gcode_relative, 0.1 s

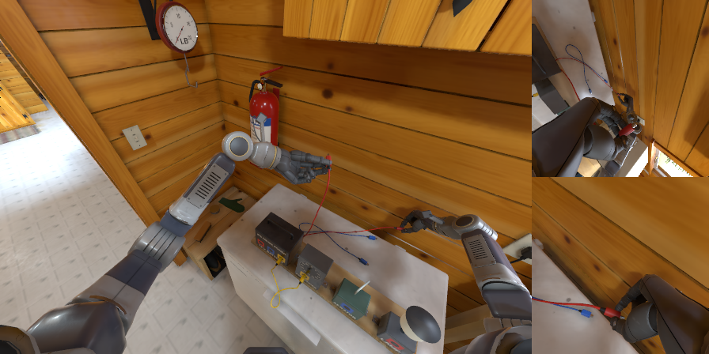R 535 -567 165, 8 25 -96, 94 -33 -1, 2, tips 15 35 124, 16 59 126, 7 45 63, -10 43 56, -22 42 51. L 503 -162 529, -20 -97 14, -40 22 89, 7, tips 14 -43 123, 23 -67 125, 6 -64 125, -10 -43 56, -22 -42 51. Base. Head 0 42. Camera 118 -3 827, 74 0 -67, 0 -100 0

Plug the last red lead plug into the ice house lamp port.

T1 G91 G1 X-0.6 Y0.5 Z5.3 A0.0 B0.0 C0.0 S0.0
T2 G91 G1 X2.6 Y5.4 Z0.1 A0.0 B0.0 C0.0 S0.0
